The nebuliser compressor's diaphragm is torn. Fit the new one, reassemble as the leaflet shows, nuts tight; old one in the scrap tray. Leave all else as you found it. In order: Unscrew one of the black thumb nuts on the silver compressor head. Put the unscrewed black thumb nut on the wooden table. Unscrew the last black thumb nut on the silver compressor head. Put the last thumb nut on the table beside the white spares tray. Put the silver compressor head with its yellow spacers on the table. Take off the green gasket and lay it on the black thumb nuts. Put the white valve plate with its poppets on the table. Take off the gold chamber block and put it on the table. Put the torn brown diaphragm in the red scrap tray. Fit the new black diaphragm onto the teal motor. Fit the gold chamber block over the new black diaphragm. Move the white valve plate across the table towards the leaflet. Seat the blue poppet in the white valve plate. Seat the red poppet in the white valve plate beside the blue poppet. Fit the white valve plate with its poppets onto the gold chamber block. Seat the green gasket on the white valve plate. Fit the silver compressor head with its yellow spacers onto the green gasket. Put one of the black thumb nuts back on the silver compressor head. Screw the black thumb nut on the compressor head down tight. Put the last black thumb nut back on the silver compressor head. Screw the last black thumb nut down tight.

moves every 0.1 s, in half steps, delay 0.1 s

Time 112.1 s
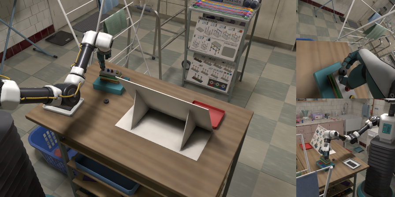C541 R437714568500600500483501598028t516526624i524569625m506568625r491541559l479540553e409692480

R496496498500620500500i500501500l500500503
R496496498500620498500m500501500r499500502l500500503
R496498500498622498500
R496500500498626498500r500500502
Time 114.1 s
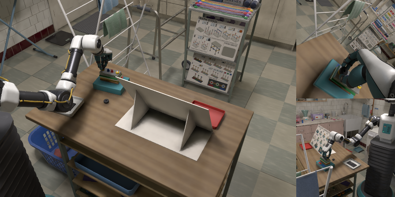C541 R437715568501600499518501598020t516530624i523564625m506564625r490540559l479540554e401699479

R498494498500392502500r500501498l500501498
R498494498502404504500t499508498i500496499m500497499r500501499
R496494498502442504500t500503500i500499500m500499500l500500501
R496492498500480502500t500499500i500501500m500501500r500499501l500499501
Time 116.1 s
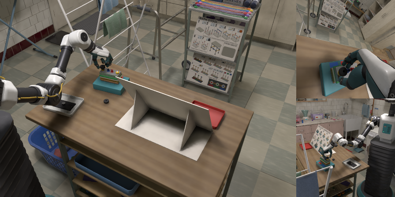C541 R437714568499600500593501538032t515523624i524570625m506570625r490540565l479539559e388697488

R498498498498580498500t500504500i500495500m501496500
R498496498498540498500
R498496496500508498500t500504500i500495500m500496500
R498496496500496500500t500499500i500499500m500501500
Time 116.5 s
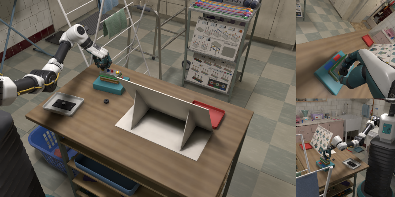C541 R437715568500600500600500493025t515527624i524566625m507566625r490540566l478539559e383686497

R498496496500474500500t500504499i500498499m500498499
R498496498500438500500t501509498i499496499m500496499r500500497l501500498
R498498498500406500500t501513497i499494498m500494498
R498496498500388500500l501500497
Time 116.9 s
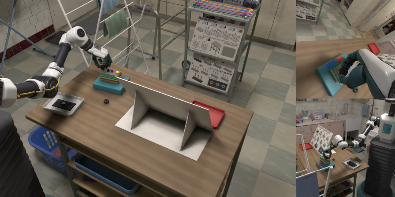C541 R437715568500600500598500522021t516528624i523564625m506565624r490540564l479539558e384691494

R498496498500378500500r500500497
R498496498500376500500l501500497
R498496498502378502500r499500497
R498496498502382502500t499511497r499500497l500500498
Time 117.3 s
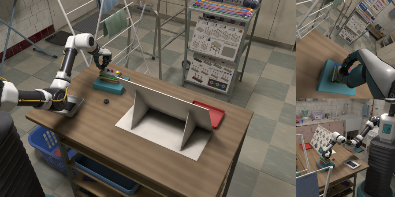C541 R437715568501600499549501587020t516529624i523564625m507564624r491540561l480539555e394700482

R498496498500384502500l500500498
R498496498500388502500r500501497
R498496498500396502500l500501498
R498494498502416504500t500506499i500497500m500497500r500500499l500500499
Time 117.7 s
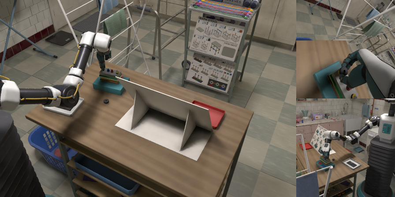C541 R437715568501600499471501596020t516529624i523564625m507564624r490540558l479539553e408693480

Rt500501500i500499500m500499500r500499501l500500501
Rt500498500i500502500m500502500
R498494498500504500500t500497500i500504500m500504500
R498494498500522500500
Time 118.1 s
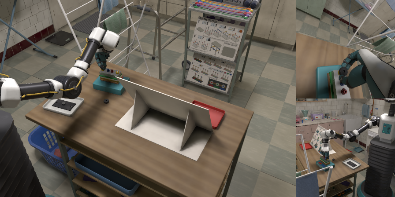C541 R437715568500600500446500584024t516527624i524565625m507566625r490540558l478539553e411685485

R498492498500558500500i500502500m500502500
R496494496498590500500t500499500i500501500m500501500r500500503l500500502
R496494496500608500500t499498500i500502500m500501500
R496496498500616498500m500502500r500499503
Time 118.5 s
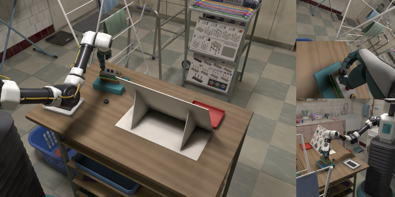C541 R437714568500600499488501599028t516525624i524568625m507569625r490540560l478539554e409693480

R496496500500620498500r500500502l500500502
R496496500500622498500r500500502
R496498500498624498500r500500502
R498498498498626498500r500500502l501500502
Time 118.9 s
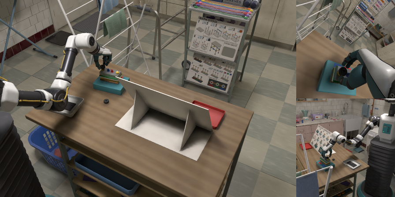C541 R437714568499600500567501575031t515524624i524570625m507570625r490539563l478539557e395700482

R496500498498618498500r500500502
R496500498498610496500
R498498498498584496500t500504500i500496500m500496500r500501502l500500502
R498496498
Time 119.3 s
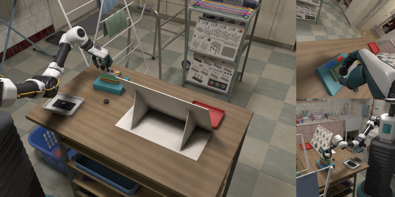C541 R437715568500600500600500504031t515524624i524570625m507570625r490539565l479539558e384691494

Rt500504500i500496500m500496500
R498496496500498500500t500501500i500501500m500501500
R498496496500478500500t500504499i500499500m500499500r500500499l500500499
R498496498500442500500t501509498i499497499m500497499r500500497l500500497
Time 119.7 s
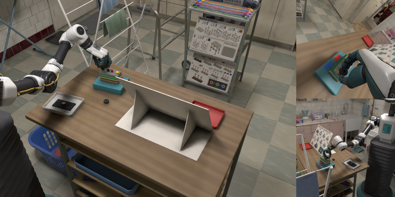C541 R437714568500600500600500495025t515527624i524566625m507567625r490540566l479539560e383687497

R498498498500410500500t501512497i499494499m499495499l501500497
R500496498500388500500r500500497
R500496496500378500500t499511497m500495499r500500497l501501498
R500496498500376500500i500495499l501500498
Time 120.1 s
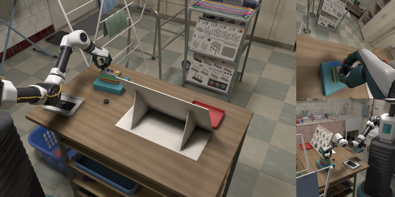C541 R437715568500600499582500557020t517529624i523564625m506565625r490540563l479539557e387697488

R500496498500378500500r500500497l500500498
R500496498500380502500r500500497l500500498
R498494498502382502500t498511497i499496499l500500498
R498494498502388502500r500501497l500501498
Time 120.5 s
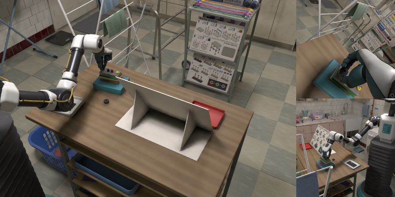C541 R437715568501600498512502599020t517530624i524564625m506565625r491540559l479540554e402699480

R500496498502394502500
R498494500502412502500t499507498i500497499m500497499r500500499l500500499
R498492500502452502500t500501500i500499500m500499500r500499501l500499501
Rt500498500i500502500m500502500
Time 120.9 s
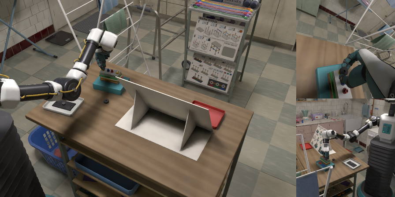C541 R437715568501600500448501585021t517529624i524564625m506565625r491540557l479540552e411687484

R498494498500502500500t500497500i500504500m500504500r500500501
R498494498500520500500t499497500i500504500m500504500
R498492498500554500500
R496492496500586500500i500502500m500502500r500500502l500500502
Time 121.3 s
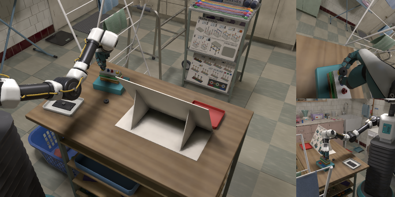C541 R437714568500600500454501589028t517525624i524568625m506569625r491540559l479540553e411686484

R496494496500606500500t499499500
R496496498500616500500t499499500i500501500r499501504
R496496500500620498500t499499500r499501504l500500502
R496498500500622498500t499499500r500500504
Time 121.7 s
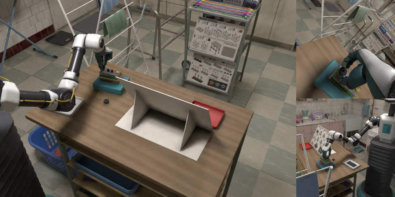C541 R437714568499600500527501596031t516524624i524569625m506570625r490540562l478540555e403698479

R496498500500624498500i500501500r500500502l500500502
R498498498498624498500r500500502
R498500498498620498500l500500502
R498500498498610498500
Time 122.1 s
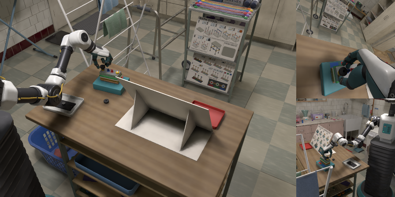C541 R437714568499600500591501542032t515524624i524570625m506570625r490540565l478540558e388698487

R496498498498588498500t500504500i500496500m500496500l501500502
hold
R496496498498510498500t500504500i500496500m500496500
Rt499500500i499500500m500500501
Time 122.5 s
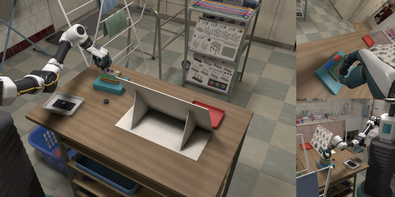C541 R437714568500600500600500494025t515527624i524567625m506567625r490541566l479539560e383687497

Rt500504499i499499500m500499500r500500499l500500499
Rt500509497i499496499m500496498r500500497l500500497
Rt501512497i500495499m500495498
R498496498500496500500r500500497l501500497
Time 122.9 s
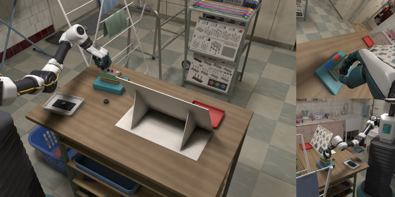C541 R437715568500600499600500495022t515529623i523565625m506565625r490540564l479540558e383687497

R500496498500468500500i500495499m499495499r500500497l501501498
R500496498500430500500t500510498l501501498
R500496496500400500500i499495499r500500497l500500498
R500496496502384502500t500511497i499496499l500500498
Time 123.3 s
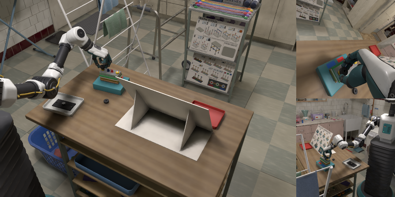C541 R437715568500600499596500527020t516529624i524564625m506564625r490540561l479540555e384692493

R500496498502378502500r500501497l500500498
R498496498502376500500
R498496498500378500500t499511497r500501498l500501498
R498496498500380500500
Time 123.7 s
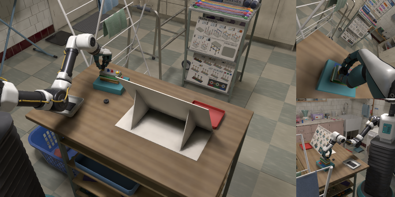C541 R437715568500600499544501590020t517529624i524565625m505564625r490541558l479540553e396700482

R498496500502384502500t498511497r499501498
R498496500502390504500
R498494498500396504500t498510498m501497499
R496494498502426502500t499504499i500498499m500499499
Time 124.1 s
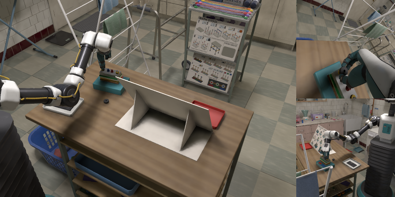C541 R437715568501600499467501594020t517530624i524565625m505564625r490542556l478541551e409692480

R496494498t500499500i500501500m500501500r501500501
R496494498t500498500i500503500m499503500
R496494498500506500500t500497499i500504500m500504500
R498492498500534500500t500498500
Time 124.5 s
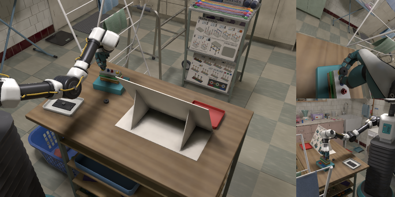C541 R437714568500600500446500584025t517527624i524567625m505566625r491542557l478541551e411685484

R498494498500570500500
R498494496500596500500t500499500m500502500r500499501l500499501
R496494498500610500500t499499500i500501500r499499502l501498503
R496494500500616500500r499499506l500498505
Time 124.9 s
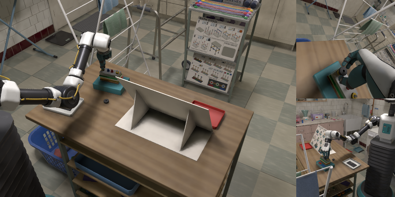C541 R437714568500600500494500600029t516525624i524569625m505569625r491541558l478541552e408694479

R496496500500620498500m501501501
R496498498498624498500t499499501r500499504
R496500498498626498500t499499500r500499503l501500502
R498498498498624498500i500501501r500500502
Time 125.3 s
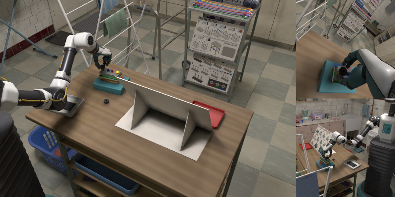C541 R437714568499600500572501570031t515524624i524570625m506570626r490540563l478539557e394700483

R498498498498614496500r500500502l501500502
R496500498498606496500t500502500i500499500m500497499l500500502
R496500498498572498500t500504501i500494500m500494500r500500501
Rt500504500
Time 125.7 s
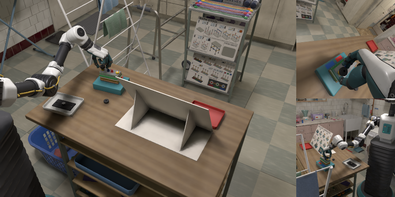C541 R437715568500600500600500500030t515524624i524570625m506569625r490540566l479539559e384690495

R498496496500504498500t500504500
R498496496500494500500t500505499i500498499m500498499
R498496498500466500500t501510498i499496499m500496498r500500498l500501498
R498496498500430500500t501513496i499494498m500494497r500500497l501500497
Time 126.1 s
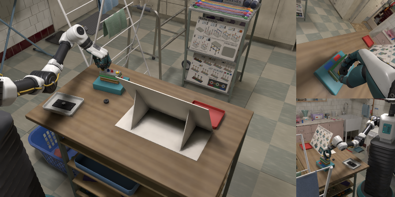C541 R437714568500600500600500497022t515528624i524565625m506565625r490540566l479539559e383687497

R498496498500404500500r500500497l501500497
R498496498500386500500i499494498m500494498r500500497l501501498
R500494498500378500500t499512497r500500497l501500498
R498494498500376500500r500500497l500500498
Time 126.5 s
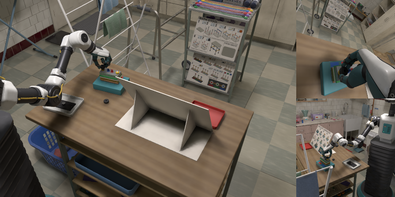C541 R437715568500600499578501562020t516529624i523564625m507564625r490540562l479540556e388698487

R498494498500380502500r500500497l500500498
R498494498502382502500
R498494498502384502500r500501497l500501498
R498494498500390502500
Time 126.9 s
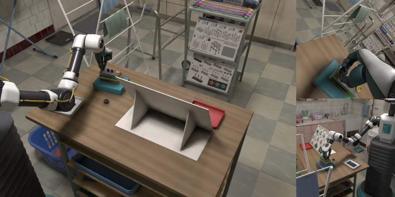C541 R437715568501600499505501600020t516529624i523564625m507564625r490540559l479540554e403698479

R498494498500396504500t499511497
R496494498502424504500t499505499i500498500m500498500r500500501
R496492498t500499500i500501500m500501500l500499501
Rt500498500i500503500m500503500
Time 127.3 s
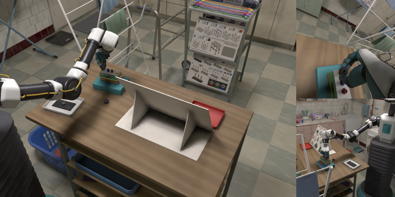C541 R437715568500600500446500584021t516528624i524564625m507564625r490540558l479541552e411686484

R498494498500504500500t500496500i500505500m500505500l500500501
R498494498498530500500m500504500
R498494498498566500500i500501500
R496494496500594500500i500501500m500502500r500500502l500500502
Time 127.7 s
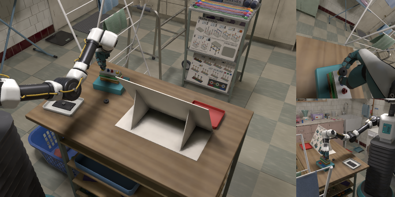C541 R437714568500600499458501591029t516524624i524569625m507569625r490540559l478540553e411686484

R496494496500610498500t499499500
R496496498500616498500r500501504
R496496500500620498500i500501500r500500504l500500502
R498498500500622498500r500501503
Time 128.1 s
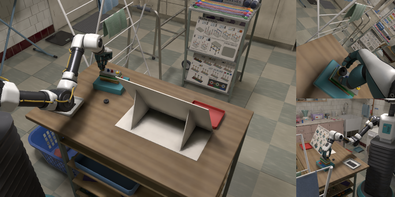C541 R437714568500600500533500594031t515524624i524570625m507570625r490541562l478540555e402698479

R498498500500624498500r500500502l500500502
R498498498498624498500r500500502
R496498498498616498500l500500502
R496500498498606498500t500501500m500499500r500499501l501499502
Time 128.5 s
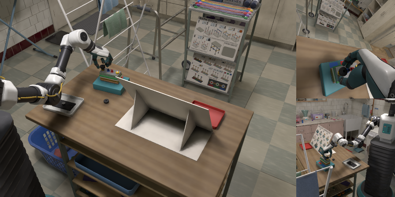C541 R437714568499600500593501536032t515523624i524570625m507570625r490541565l478540558e387697488

R496500498498576496500t500505500i500496500m500495500
R498496496498536498500
R498496496498506500500t500505500i500496500m500495500
R498496496500496500500t500501500i500501500m500499500
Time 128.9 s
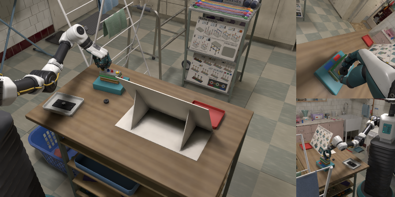C541 R437714568500600500600500493024t515527625i524567625m507566625r490540566l479539559e383687497

R498496498500470500500t500506498i500499499m500498499r500500499l500500499
R498496498500434500500t500509497i500497499m500497498r500500497l500500497
R500496498500404500500t500504499i500499500m500498499
R500496498500386500500t500505499i500498500m500497499r500500497l501500497
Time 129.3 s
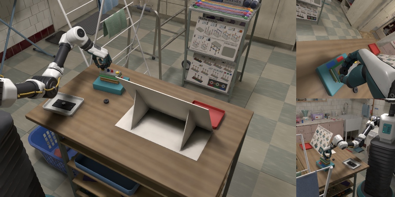C541 R437715568500600499597501523021t516529624i524565624m507565625r490540564l479539557e384692493

R500494498500378500500t499506499r500500497l501501498
R498494498502374500500t499508498i499497499m500497499l501501498
R498494498502378502500t499510497i499497499m500496499r500500497l500500498
R498494500502380502500t499511497i499496499m500495499l500500498
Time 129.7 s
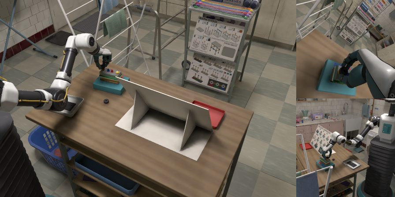C541 R437715568500600499547501588020t517529624i523565625m506564625r491540561l479540555e395700482

R498494500502382502500r500501497l500500498
R498494500502390502500t498510497l500501498
R498494498500394502500
R496492498502420502500t499505499i500498500m500498499
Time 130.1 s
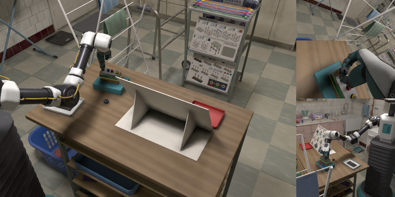C541 R437715568501600499470501595020t516530624i523565625m507564625r491541558l479541552e408693480

Rt501500500i500499500m500499500r500499501l500499501
R496494498500494502500t501498500i500502500m500502500
Rt501497500i500505500m500504500
Ri500504500
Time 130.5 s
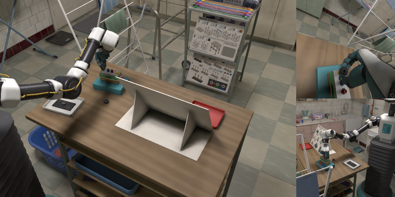C541 R437714568500600499447501585024t516527624i523566625m507566625r491540558l478540553e411685484

Ri500501500
Rt499498500m500502500r500500503l500500503
R498494498500506500500t499498500i500501500
R498494498500540500500t499498500
